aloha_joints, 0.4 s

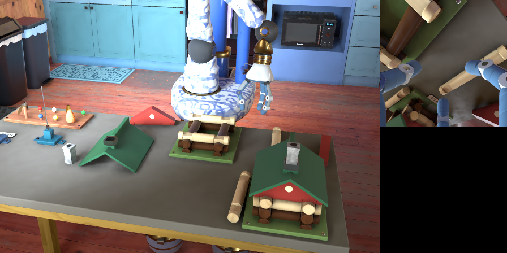R joints 13 18 69 125 -41 50 -21, 351 239 130, 24 -6 -97, -20 97 -11, 67, tips 0 -42 146, 36 20 147, -36 21 146. Torso joints 477. Base. Camera 1690 303 710, -88 -19 -44, -21 98 0
[0.233, 0.310, 1.205, 2.185, -0.708, 0.876, -0.368, 0.47, 0.000, -0.042, 0.146, 0.036, 0.020, 0.147, -0.036, 0.021, 0.146, 0.477, 0.000, 0.000, 0.000]

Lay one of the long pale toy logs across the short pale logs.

[0.239, 0.306, 1.208, 2.188, -0.706, 0.872, -0.370, 0.47, 0.000, -0.042, 0.146, 0.036, 0.021, 0.147, -0.037, 0.021, 0.146, 0.477, 0.001, 0.066, 0.000]
